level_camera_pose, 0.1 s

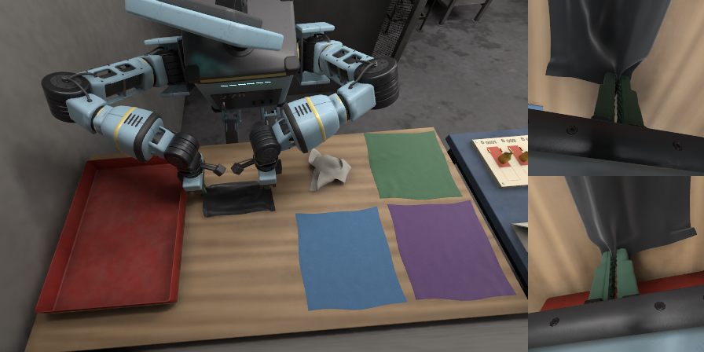R -227 714 375, 0 100 0, 8 0 -100, 5. L -18 714 389, 0 100 -2, -8 2 100, 5. Base. Camera 1597, -3 86 51, 100 4 0
R443679344500600500508500400005 L496679347500600498492502600005 B500500500

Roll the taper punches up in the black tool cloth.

R443677344500600500508500400000 L496677347500600498492502600000
